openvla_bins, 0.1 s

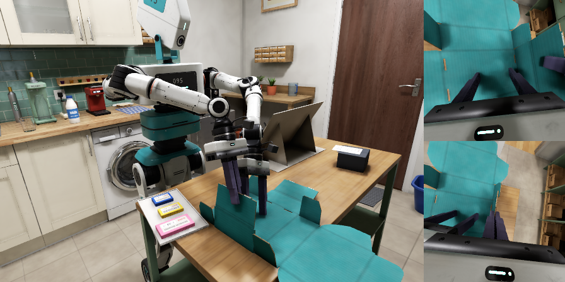R 69 162 673, 18 98 -7, -74 9 -67, 2. L 136 226 770, -1 98 -21, -70 -15 -70, 83. Base. Camera 504, -4 -95 -32

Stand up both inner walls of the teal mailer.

128 128 128 129 128 128 38 128 128 128 128 128 128 167 128 128 128
